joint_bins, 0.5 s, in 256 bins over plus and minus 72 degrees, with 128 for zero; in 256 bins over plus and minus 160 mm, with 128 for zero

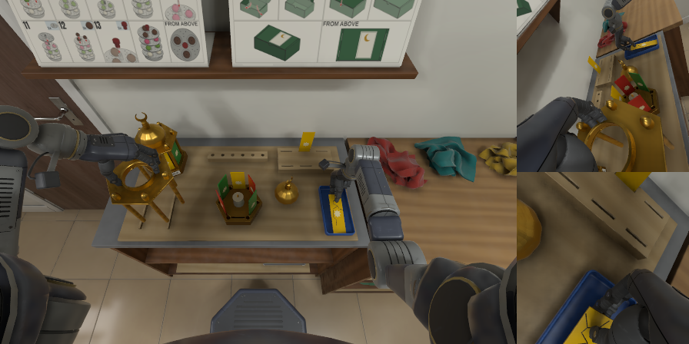R joints 27 30 -27 52 14 -74 -5, 487 -283 50, -52 0 -86, 86 0 -52, 10, tips 14 31 125, 24 56 127, 6 57 126, -10 43 57, -21 41 52. L joints 80 50 -64 103 82 -95 -48, 404 299 337, 0 0 -100, -50 87 0, 73, tips 14 -3 124, 24 -90 125, 6 -91 125, -10 -43 56, -22 -42 51. Torso joints 821. Base. Head 0 57. Camera 105 1 818, 54 0 -84, 0 -100 0

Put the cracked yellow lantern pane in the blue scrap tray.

140 104 131 153 124 157 118 77 128 123 128 127 138 127 128 136 129 128 127 132 128 126 133 128 128 128 128 128 128 128 154 129 128 127 128 128 128 128 128 128 128 128 128 128 128 128 128 128 128 128 128 128
